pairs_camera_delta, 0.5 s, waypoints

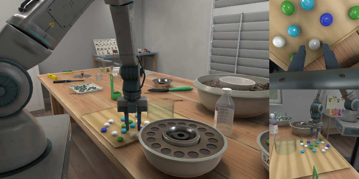R -6 148 782, 3 96 27, 100 -2 -3, 33. Camera 398, -2 -96 -27

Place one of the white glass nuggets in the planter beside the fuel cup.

position x=+1 y=+24 z=+5 rotation rx=+0.0 ry=-1.4 rz=-0.4
